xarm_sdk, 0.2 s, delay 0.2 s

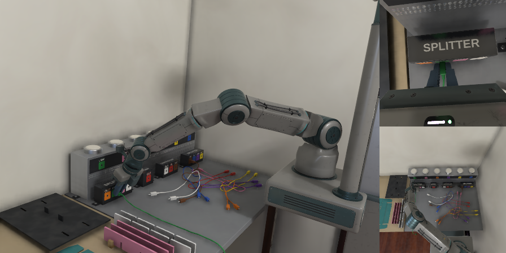R 669 420 42, 48 1 -88, 0 -100 -1, 12. Camera -154 1229 573, 53 -82 -22, -83 -55 8
arm.set_servo_cartesian([668.9, 419.6, 42.4, -179.6, -28.8, -0.3])
arm.set_gripper_position(92)

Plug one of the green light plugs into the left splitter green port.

arm.set_servo_cartesian([668.5, 418.0, 43.8, -179.3, -30.2, -0.4])
arm.set_gripper_position(0)
